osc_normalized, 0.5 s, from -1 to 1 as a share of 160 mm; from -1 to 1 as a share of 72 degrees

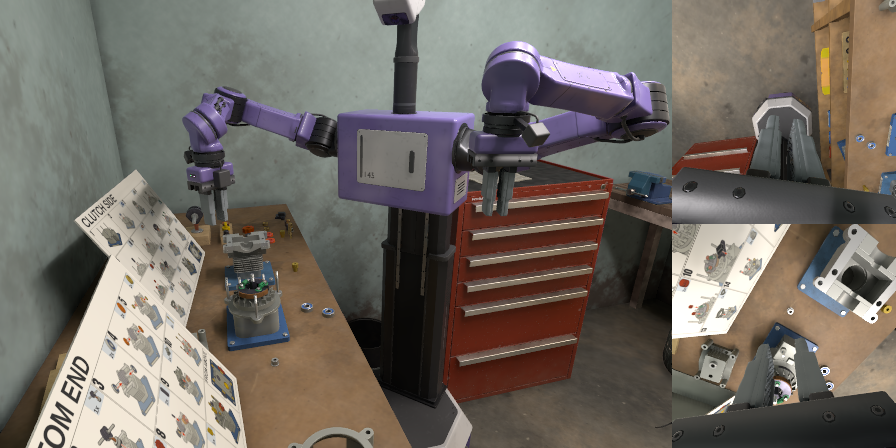R 501 -262 221, 0 1 -100, -100 3 0, 25. L 420 330 317, 0 0 -100, 48 -88 0, 13. Base. Camera 1124 463 534, -79 -50 -34, -53 85 -1

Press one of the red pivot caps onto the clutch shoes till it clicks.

[-0.180, -0.676, 0.200, -0.002, -0.004, -0.125, 0.47, 0.000, 0.000, 0.000, 0.000, 0.000, 0.000, 0.72, 0.000, 0.000, 0.000]
